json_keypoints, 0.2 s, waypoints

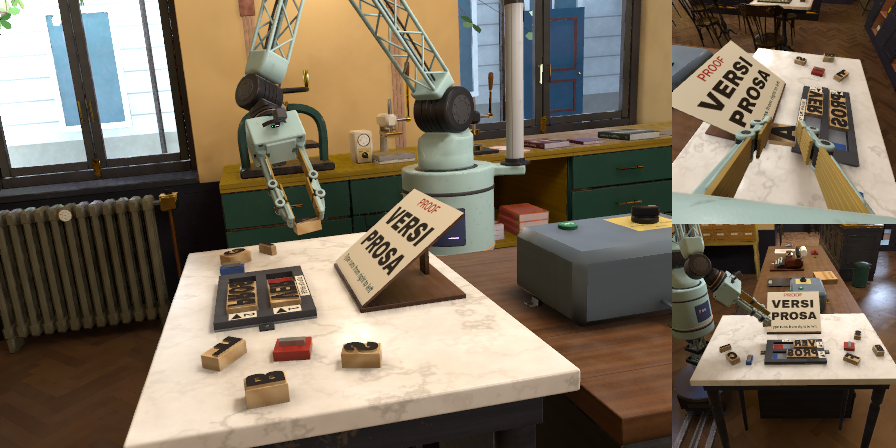R 751 -221 133, 55 45 -70, 55 -83 -10, 50. Base. Camera 1795 174 356, -93 -29 -23, -28 96 -8
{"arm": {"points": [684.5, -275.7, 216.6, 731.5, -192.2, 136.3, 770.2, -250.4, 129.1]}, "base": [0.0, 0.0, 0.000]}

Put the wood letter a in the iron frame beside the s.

{"arm": {"points": [723.1, -306.7, 211.1, 777.6, -227.7, 132.1, 810.0, -283.3, 125.3]}, "base": [0.0, -0.1, 0.000]}
